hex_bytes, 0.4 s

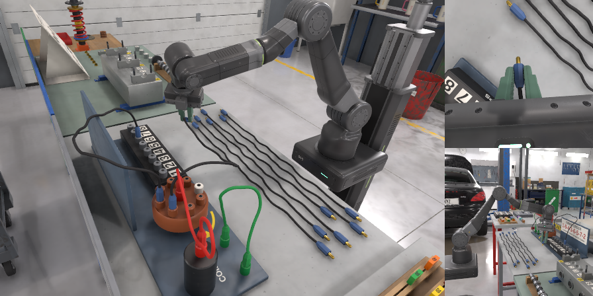R -88 485 871, 3 95 30, 99 2 -17, 14. Base. Camera 590, 4 57 82, 100 -6 0

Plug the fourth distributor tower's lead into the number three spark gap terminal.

4DA8465AD7D92D4B7DFF0800800800
